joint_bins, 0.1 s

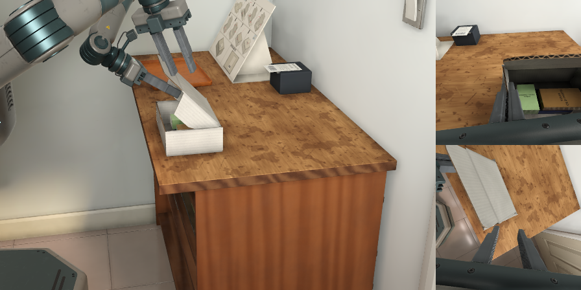R joints 127 36 -98 99 108 -83 -5, 623 -144 241, 32 14 -94, 89 -38 25, 41. L joints 121 16 -114 133 56 -93 135, 596 80 100, 82 16 -55, 24 -97 7, 2. Torso joints 485. Base. Camera 658 -1579 682, 3 91 -41, 100 -4 0

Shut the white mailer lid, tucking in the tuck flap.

126 121 130 121 131 123 114 83 128 128 128 128 128 128 128 1 128 128 128 128
